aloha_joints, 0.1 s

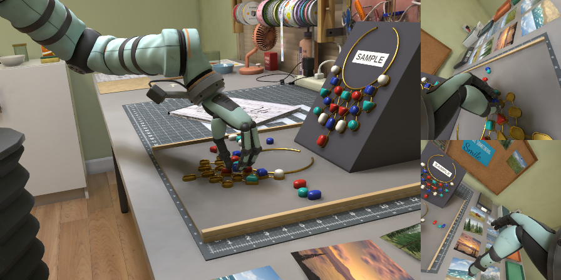R joints 124 34 -89 104 -129 93 -109, 464 56 325, 0 0 -100, 100 0 0, 81, tips 13 -10 103, 18 89 104, 3 90 105. L joints 17 54 -26 117 59 -69 39, 446 249 39, 0 0 -100, -91 41 0, 8, tips 13 -28 104, 18 -48 105, 4 -49 105. Torso joints 232. Camera 485 -395 286, -11 95 -30, 99 10 -7
[0.298, 0.948, -0.449, 2.043, 1.025, -1.204, 0.686, 0.10, 0.013, -0.028, 0.104, 0.018, -0.048, 0.105, 0.004, -0.049, 0.105, 2.169, 0.591, -1.556, 1.811, -2.253, 1.631, -1.898, 1.00, 0.013, -0.010, 0.103, 0.018, 0.089, 0.104, 0.003, 0.090, 0.105, 0.232]

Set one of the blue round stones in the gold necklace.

[0.298, 0.943, -0.452, 2.037, 1.019, -1.200, 0.682, 0.00, 0.013, -0.032, 0.104, 0.017, -0.047, 0.105, 0.004, -0.046, 0.104, 2.169, 0.591, -1.556, 1.811, -2.253, 1.631, -1.899, 1.00, 0.013, -0.010, 0.103, 0.018, 0.089, 0.104, 0.003, 0.090, 0.105, 0.232]
